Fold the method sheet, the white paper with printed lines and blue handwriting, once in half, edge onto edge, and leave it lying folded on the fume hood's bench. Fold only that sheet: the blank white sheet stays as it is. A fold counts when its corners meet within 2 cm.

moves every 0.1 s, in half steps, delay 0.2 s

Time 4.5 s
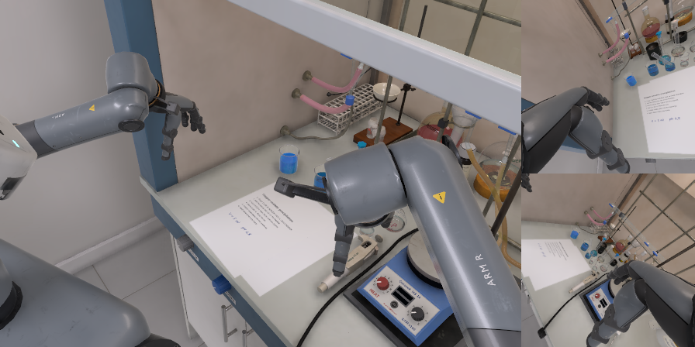C539 R532625361499600500546501589096t517487622i529606624m506607625r482607621e550604260 L455639448499600500454500411096t517513622i529394624m506393625r482393621e362628409

hold
Rt507504501i500503499m500501500
Rt537526501i501512494m500509498r500504499
Rt558556488i503527483m500525493r499513495
Rt551581468i504532476m500533487r497527485
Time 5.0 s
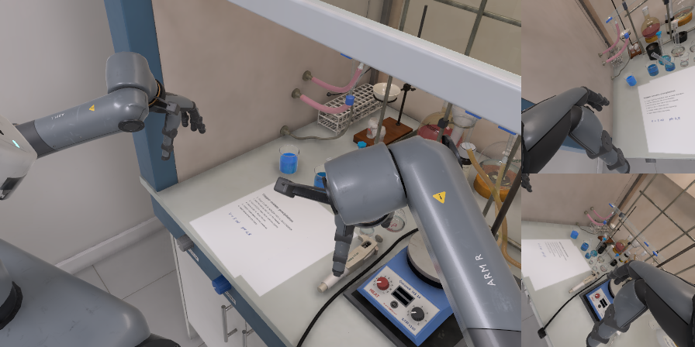C539 R532625361499600500546501589096t518488622i529607623m506607625r482607621e550604260 L455639448499600500454500411096t517513622i529394624m506393625r482393621e362628409

Rt512588454i503524481m500530484r497530480
Rt483565462m500521484
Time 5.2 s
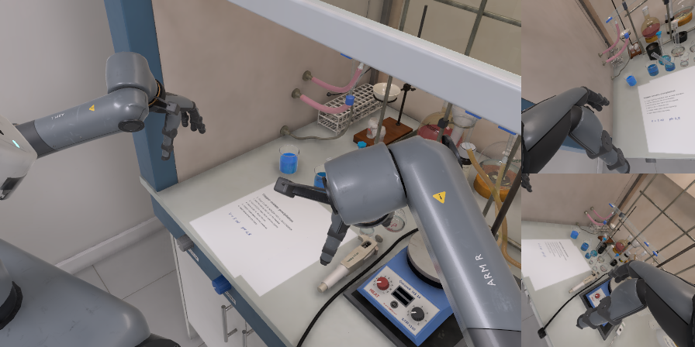C539 R532625361499600500546501589090t553510623i530616619m506618623r482612620e550604260 L455639448499600500454500411096t517513622i529394624m506393625r482393621e362628409

Ri501505494m500512489 L500500500
Ri500501498r499505495
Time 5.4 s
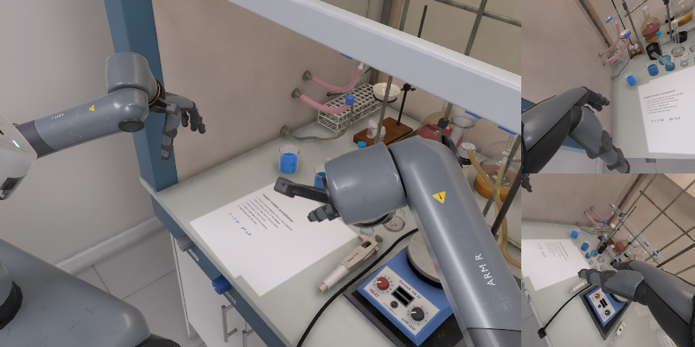C539 R532625361499600500546501589054t583568594i532636605m506641613r479632608e550604260 L455639448499600500454500411096t517513622i529394623m506393625r482393621e362628409

Rt494504499
Rt497502500i501505494
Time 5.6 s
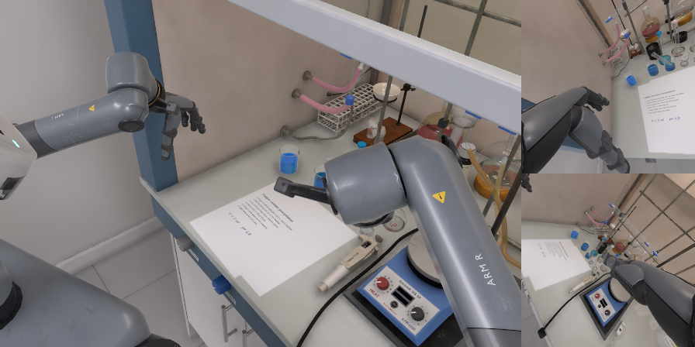C539 R532625361499600500546501589029t564599575i533639602m506651604r478641600e550604260 L455639448499600500454500411096t517513622i529394624m506393625r482393621e362628409

Re506520511
Re509530514
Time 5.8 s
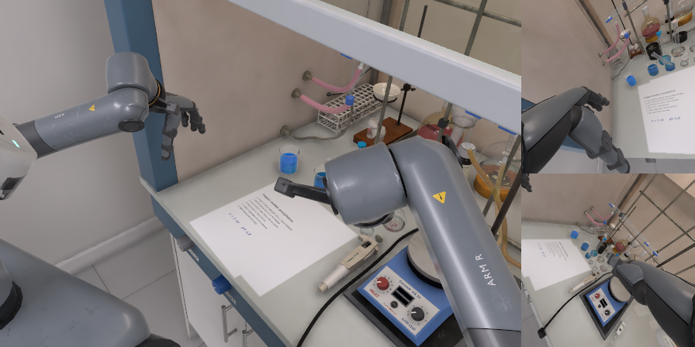C539 R532625361499600500546501589026t560602574i533637603m506653602r478644598e550604260 L455639448499600500454500411096t517513622i529394624m506393625r482393621e362628409

R499502503t501500500e508528518 L500502500t500497501i500503501m500504500r500504500
R497510510499498503500i500500499e505508515 L502512499500502500500t500491502i499509501m500509500r501510500
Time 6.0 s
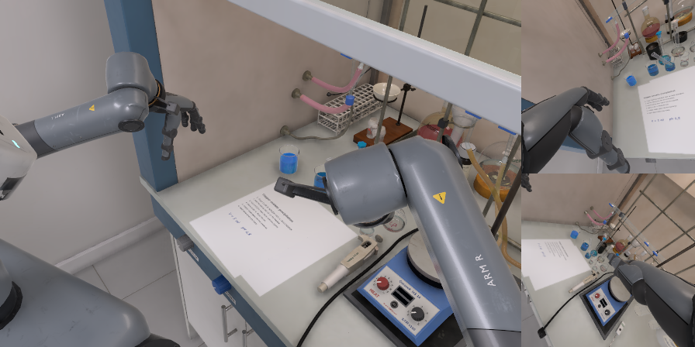C539 R532625361499600500546501589027t559603574i533640601m506653602r478644597e550606261 L455639448499600500454500411096t517513622i529394624m506393625r482393621e362628409

R492520520496494506500e505492515 L505526496500504500500t500489501i499511501m500512500r501512500
R488532534492492509500e506470519 L511542496498508501500t500489501i499512500m500512500r501512500
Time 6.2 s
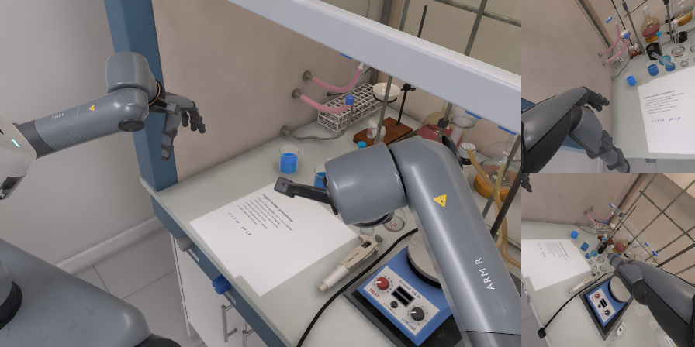C539 R532625362499600500546501589027t559603574i533641599m506653602r478644597e551609262 L455639448499600500454500411096t517512622i529395624m506394625r482394621e362627409

R484546546489490512500t499501500i501504495e512470534 L519558494498512501500t500489500i499511500m500512500r501512500
R483556555488488515500e520508559 L527570491498514501500t500489500i499512500m500512500r501512500
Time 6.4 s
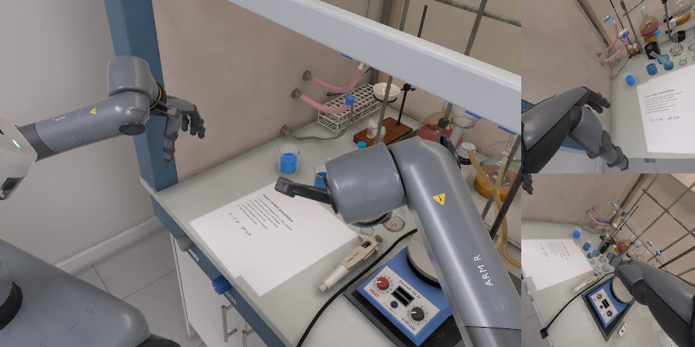C539 R531626363498600499545502589027t560603574i533639601m506653602r478644597e552608264 L455640447499600500453500412090t517507624i528401625m506399625r483400621e362629409

R481564561489486517500 L534576488496518501500t500489500i499510500m500511500r501510500
R478568567487484519500t497501500 L540578486496520501500t500496500i500504500m500505500r500505500
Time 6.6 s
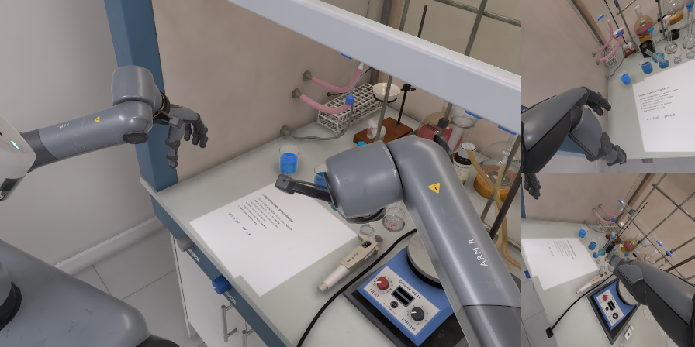C539 R529632368493600494541509591026t560603574i533638602m506653602r478644597e553604267 L457647447499600499449499414073t517499624i528410625m506409625r483409621e362631408

R476570567487484517500t495502500 L541578484497520503500t500497500i500503500m500504500r500503500
R475572563487484517500 L537578483497520503500t500497500
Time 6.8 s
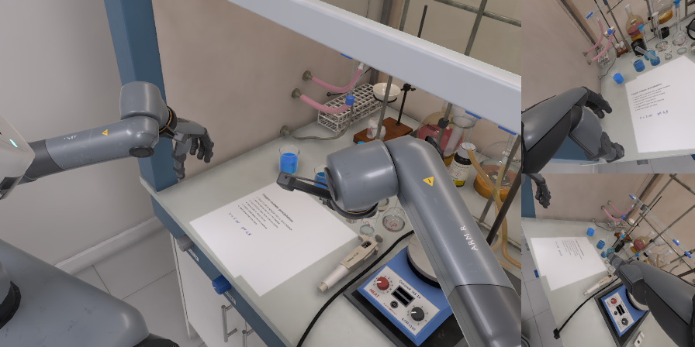C539 R527638374487599488535515592027t560602574i533640600m506653602r478644597e555609276 L461655445498600498444497417058t517492624i527417625m506416625r484417621e363634407

R475572557488486515500 L533574486496520501500
R481576549490488514500t501500500 L528566488497516499500t500497500i500503500m500501500
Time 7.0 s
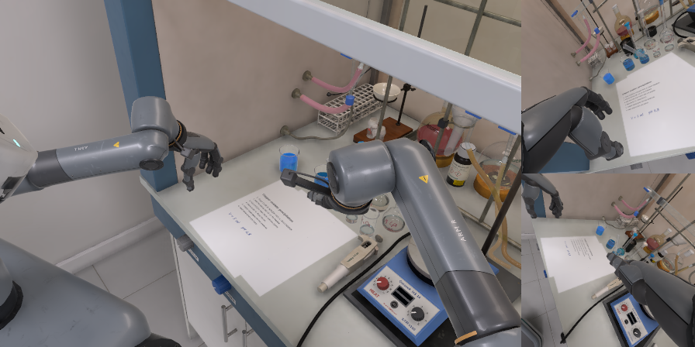C539 R524646381482597482528523593027t559603574i533640600m506653602r478644597e557616286 L465664444496600497438495422055t517490624i527419625m506418625r484419621e365637407

R484578541493490511500t502499500 L520554491498512501500t500491499i500506499m500503499
R488582534494492508500 L513540494500508500500t500499500i500499500m500499500
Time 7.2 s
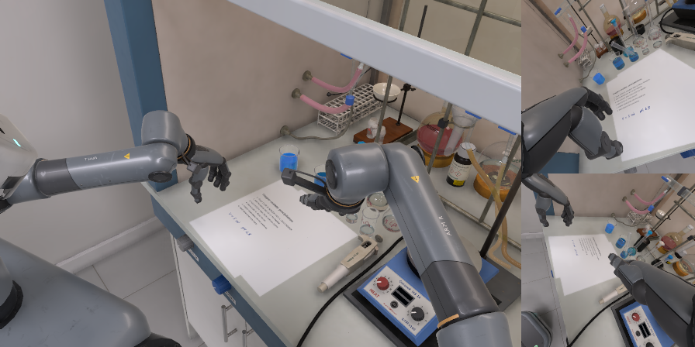C539 R521654387477594476521529593026t556604574i533640600m506653602r478644597e556622294 L469672442495600496432494427051t517488624i527420625m506420625r484419621e368640406

R492580526496494508500t501500500 L509524495500504500500i500498500m500499500
R492572520498496505500t499501500 L503512497
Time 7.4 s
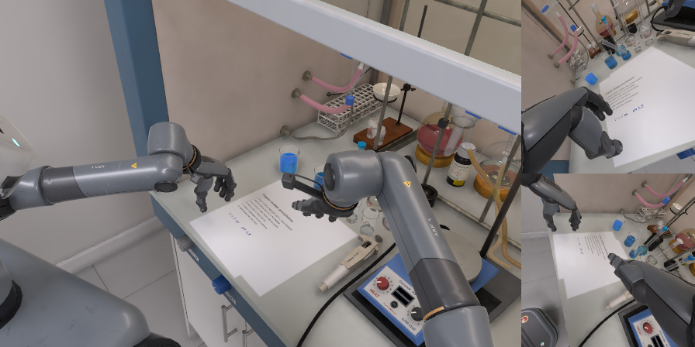C539 R519662392474592472516533593026t558603574i533640600m506653602r478644597e555627299 L471679441495600495429493430047t517485624i526422625m506421624r484419621e369643405

R493562515497496503500 Lt500502500i500499500
R496544512497498503500t500500501
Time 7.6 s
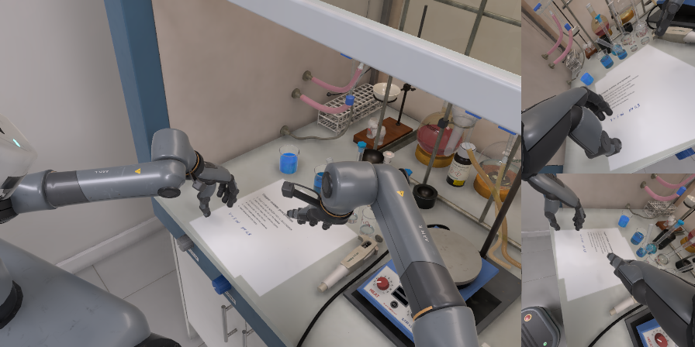C539 R518671395472591469512535593027t558603574i533640600m506653602r478644597e553631302 L472682441495600495427493432047t517484624i526421625m506420624r484420621e370644405

R496528508t497501500
R499512503501500502500t498501500
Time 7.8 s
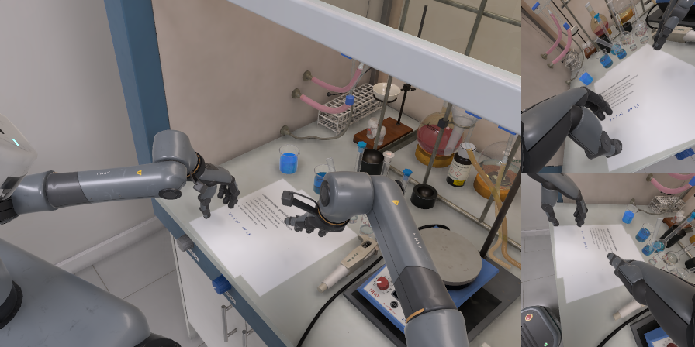C539 R517678396472590467510537592027t559603574i533640600m506653602r478644597e552634304 L472682441494600495427493432049t517486624i527421625m506420624r484420621e370644405

R500504500t500500499
Rt501500500
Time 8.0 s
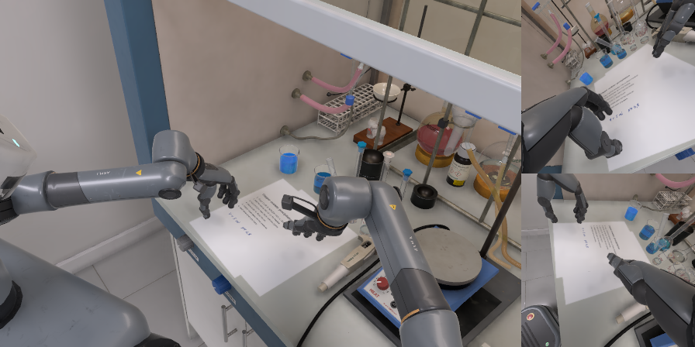C539 R517681398471589466510538592027t558603574i533640600m506653602r478644597e551636305 L472682441495600495427493432050t517486624i527420625m506420624r484420621e370644405

hold
R500500500 L500502500
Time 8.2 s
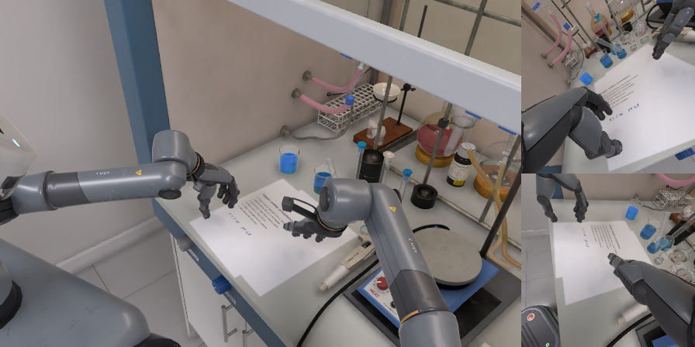C539 R517682398470589466509538592026t557604574i533640600m506653602r478644597e551636305 L472682441495600495427493432050t517486624i527420625m506420624r484420621e370644405

R500508500 L500510500
R500518500e496514499 L500522500
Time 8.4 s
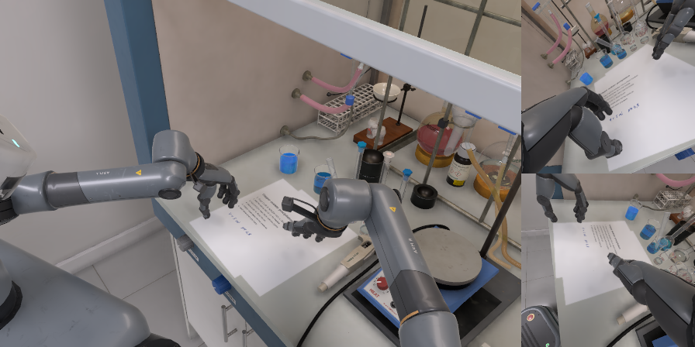C539 R517682398470589467510538592026t558603574i533640600m506653602r478644597e551636305 L472682441495600495427493432050t517486624i527420625m506420624r484420621e370644405

R498522501 L500538500
R499524503 L500546500
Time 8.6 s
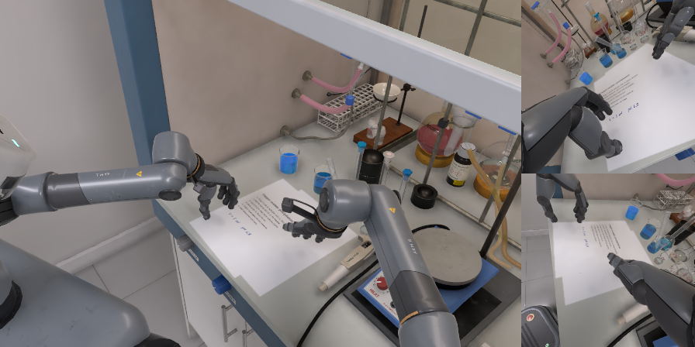C539 R517683398470589467510538592026t558603574i533640600m506653602r478644597e551636305 L472683441495600495427493432050t517486624i527420625m506420624r484420621e370644405

R499528503 L500546500
R498530501 L497540499
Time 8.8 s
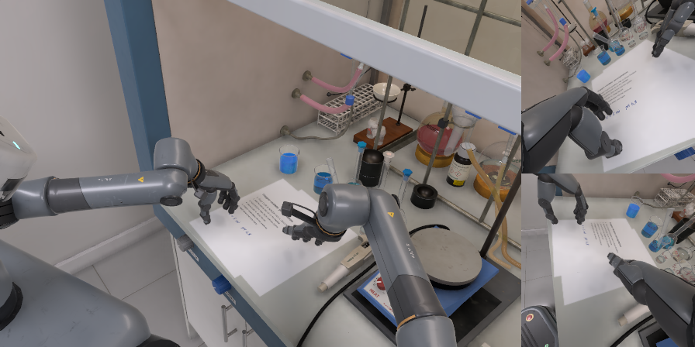C539 R517685398470589467510538592026t558603574i533640600m506653602r478644597e550638305 L472688441494600495427493432050t517486624i527420625m506420624r484420621e370646404

R499522498 L496526499e494502496
R502512499 L490514497
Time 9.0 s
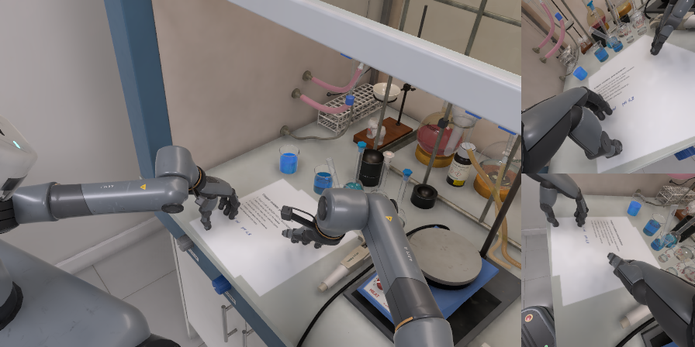C539 R517688398470589466510538592026t558603574i533640600m506653602r478644597e550639305 L472693441494600495427493432050t517486624i527420625m506420624r484420621e370648403

R500504500 L479508494500498500500
L468508492
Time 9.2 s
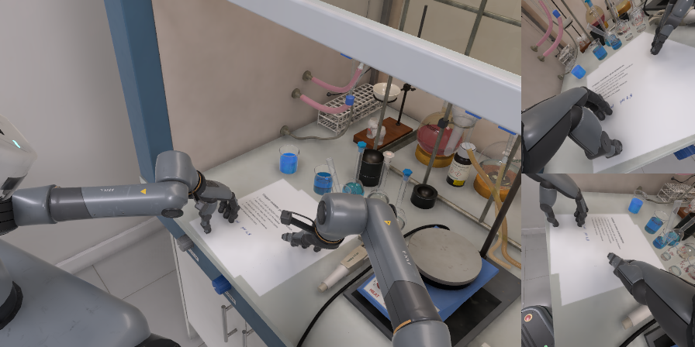C539 R517690398470589466510538592026t558603574i533640600m506653602r478644597e549640305 L472695441495600495427493432050t517486624i527420625m506420624r484420621e369648402

L459506491498496501500
L454506490
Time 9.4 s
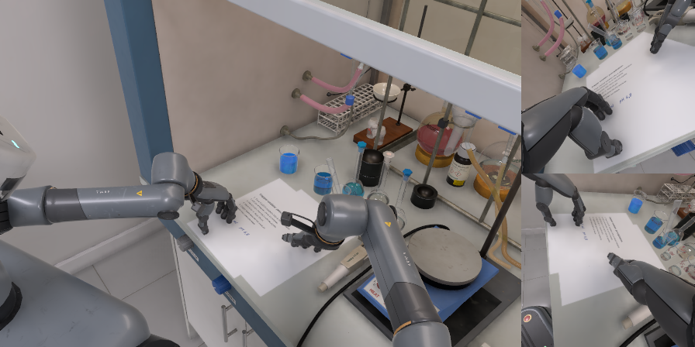C539 R517691398470589467510537592027t558603574i533640600m506653601r478644597e549640305 L470695440495600496428494431050t517486624i527420625m506420624r484420621e368648402

R500502500 L454506488499496503500
L458506489499494503500
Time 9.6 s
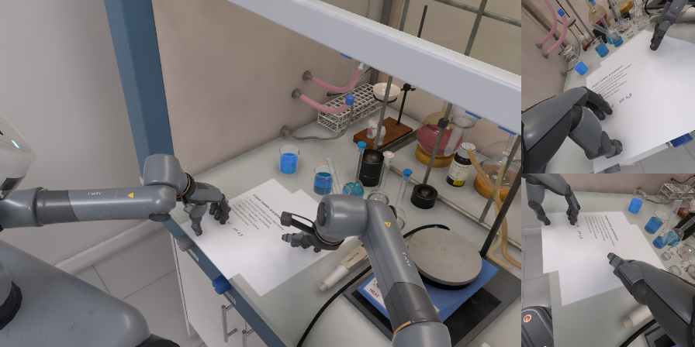C539 R517691398470590467510537592027t558603574i533640600m506653601r478644597e549640305 L467695439496600496428494431050t517486624i527420625m506420624r484420621e364648400

L465500491
L475494494t500496500i500503500m500503500r500503500
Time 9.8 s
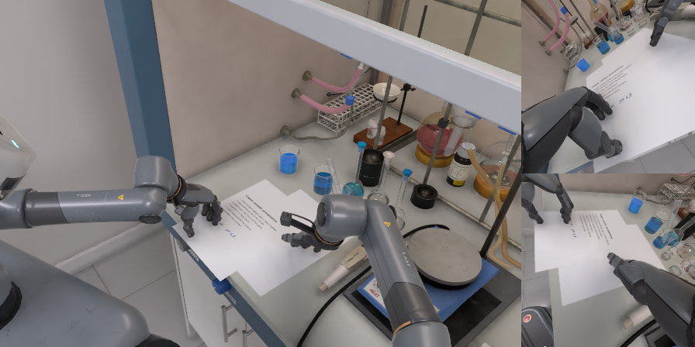C539 R517691398470590467510537592027t558603574i533640600m506653601r478644597e549640305 L461695438496600496430494429050t517486624i527420625m506420624r484420621e359647399

L485480493501500497500t500491500i499509500m500509500r501509500
L488468489506502494500t500498500i500501500m500500501r501506500
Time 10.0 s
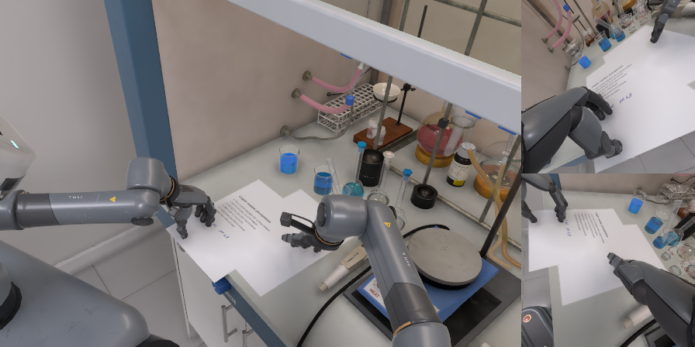C539 R517691398470590467510537592027t558603574i533640600m506653601r478644597e549640305 L457695437495600496430494428050t517486624i527420625m506420624r484420621e356647398

R500500500m500499501 L484472478512504485500t500490499i500505500m500502500r500505500
L477480470518506479500t500499500m500503500r500502500
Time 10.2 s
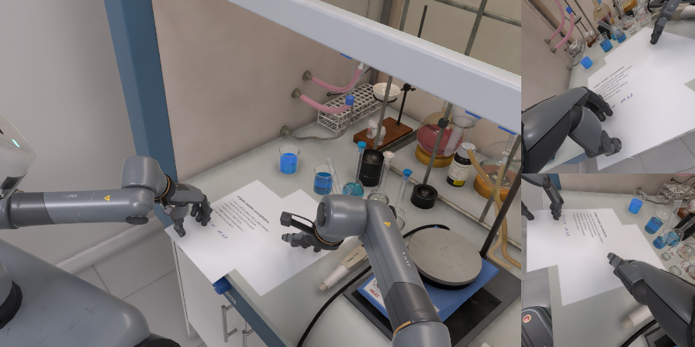C539 R517691398470590467510537592027t558603574i533640600m506653601r478644597e549640305 L456692436497600497430496429040t517481624i526425625m506425624r485425621e353646397

L473488465521508476500t500496500i500505500m500506500r500504500
L473492463523510475500t500498500i500505500m500505500
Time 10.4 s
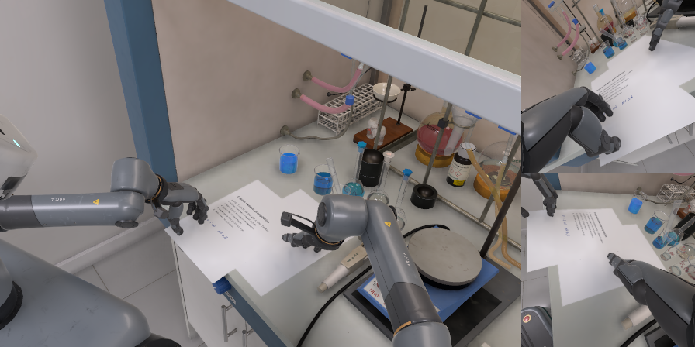C539 R517691398470590467510537592027t558603574i533640600m506653601r478644597e549640305 L454689434503600502429504430037t517478623i526425625m506424625r485427621e349645395

L472494461524510473500t500494499i500504499m500502499
L474494460524510473500t501482496i499510498m500505499
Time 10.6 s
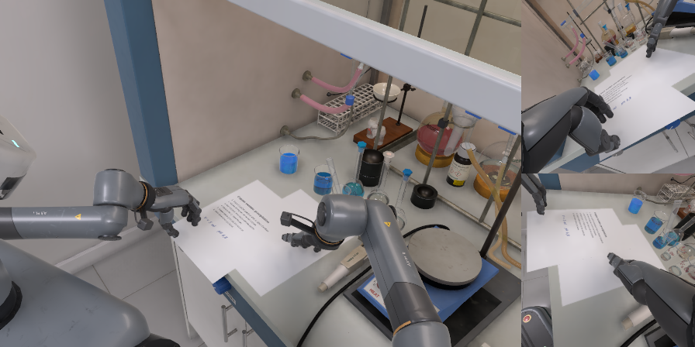C539 R517691398470590467510537592027t558603574i533640600m506653601r478644597e549640305 L452688430512599510428516433033t517477624i526428625m506428625r485429621e342645389

L477500463524508473500t500497500i500502500m500502500
Rm500499502 L480506467524506471500t501493498i500505499m500504499
